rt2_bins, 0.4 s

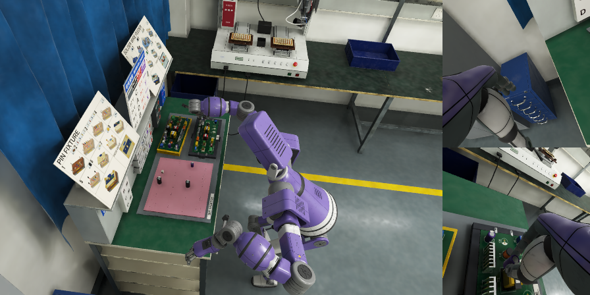R 513 -529 107, 0 1 -100, -52 -86 0, 5, tips 17 32 124, 17 59 126, 7 45 63, -10 43 56. L 420 380 197, 0 0 -100, -97 -26 0, 96, tips 15 12 123, 21 -106 124, 4 -106 125, -13 -107 122. Base. Camera 373 950 1480, 1 -68 -73, -100 -7 6

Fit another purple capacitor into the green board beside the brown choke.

0 107 76 108 129 126 78 255 127 127 128 128 127 128 128 128 128 128 128 128 128 128 128 128 128 128 0 128 128 128 128 128 128 128 128 128 128 128 128 128 128 128
